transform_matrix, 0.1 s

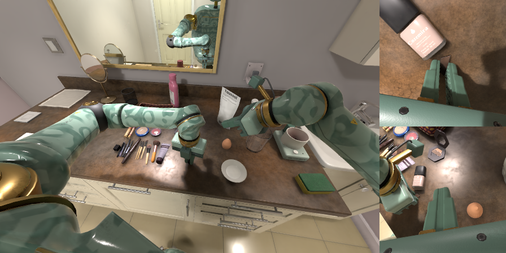R 507 82 176, 17 70 -69, 97 -23 0, 0. L 418 173 16, 0 0 -100, 15 -99 0, 10. Camera 170 39 471, 64 34 -69, 47 -88 0
right matrix: 0.162 0.972 0.169 0.507 0.674 -0.234 0.700 0.082 0.720 0.001 -0.694 0.176; gripper: 0.000
left matrix: 0.989 0.149 -0.001 0.418 0.149 -0.989 -0.002 0.173 -0.001 0.001 -1.000 0.016; gripper: 0.010

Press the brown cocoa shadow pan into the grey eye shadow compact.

right matrix: 0.162 0.972 0.169 0.507 0.674 -0.235 0.700 0.082 0.720 0.001 -0.694 0.177
left matrix: 0.989 0.150 0.001 0.418 0.150 -0.989 -0.002 0.173 0.000 0.002 -1.000 0.032; gripper: 0.008
